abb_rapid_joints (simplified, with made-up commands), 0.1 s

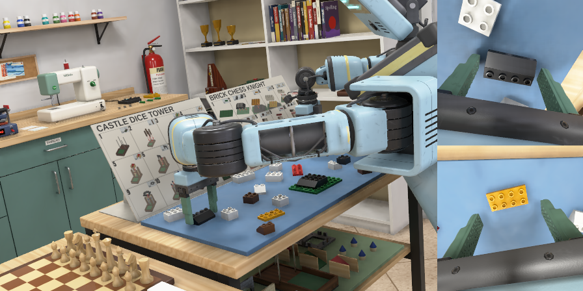R joints 127 35 -98 71 -84 87 -156, 630 -264 892, 1 0 -100, 21 -98 0, 80. L joints 122 58 -96 95 90 -85 -141, 537 360 851, 0 0 -100, -4 100 0, 79. Torso joints 353. Base. Camera -439 1209 1328, 70 -68 -23, -71 -69 -12
T_ROB_R: MoveAbsJ [127.1,35.0,-98.1,71.2,-84.1,87.0,-156.2], v10, fine, tool0;
T_ROB_R: g_MoveTo 80.0;
T_ROB_L: MoveAbsJ [122.1,58.2,-96.0,95.2,90.0,-85.3,-140.6], v10, fine, tool0;
T_ROB_L: g_MoveTo 79.4;
Set_torso [352.9];
Set_base [0.0,0.0,0.0];

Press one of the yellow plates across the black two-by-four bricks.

T_ROB_L: MoveAbsJ [122.1,58.1,-95.9,95.1,90.0,-85.3,-140.7], v10, fine, tool0;
T_ROB_L: g_MoveTo 39.4;
Set_base [-0.1,0.1,0.0];
